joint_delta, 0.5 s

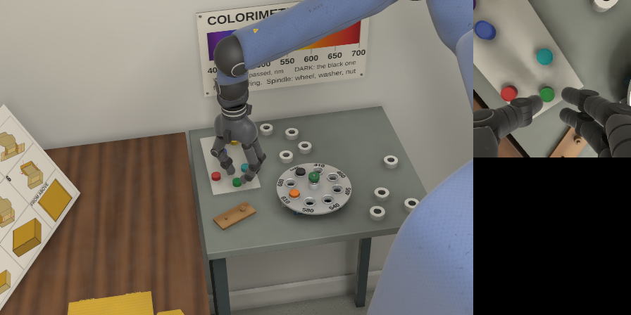R joints 108 8 -116 90 -66 18 -42, 780 89 55, -1 0 -100, -83 -56 1, 22, tips 0 -24 177, 15 21 178, -15 21 178. Torso joints 651. Camera -439 681 1226, 69 -33 -64, -47 -88 -5

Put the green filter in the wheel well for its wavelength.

R494494497488505492496499t500501500i500499500m500499500
